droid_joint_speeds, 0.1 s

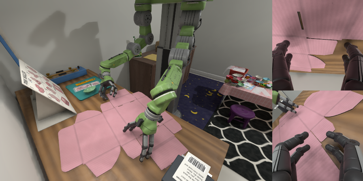R joints 2 -17 75 25 81 -69 56, 625 -28 817, 47 74 -48, 60 -67 -44, 40, tips 18 -28 147, 18 28 147, -18 27 146, -18 -28 147. L joints 19 40 28 21 44 -85 -103, 743 338 807, 37 -19 -91, 27 96 -9, 126, tips 17 71 148, 18 -74 147, -18 -74 147, -18 74 147. Torso joints 658. Base. Camera 979 572 1287, -60 -59 -54, -69 72 -1

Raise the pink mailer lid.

[-0.01, -0.15, 0.09, 0.07, -0.01, 0.01, 0.01, 0.68, 0.000, 0.000, 0.000, 0.000, 0.000, 0.000, 0.000, 0.000, 0.000, 0.000, 0.000, 0.000, 0.04, -0.29, 0.27, 0.11, 0.05, -0.12, 0.05, 0.00, 0.000, 0.000, 0.000, 0.000, 0.000, 0.000, 0.000, 0.000, 0.000, 0.000, 0.000, 0.000, 0.000, 0.000, 0.000, 0.00]
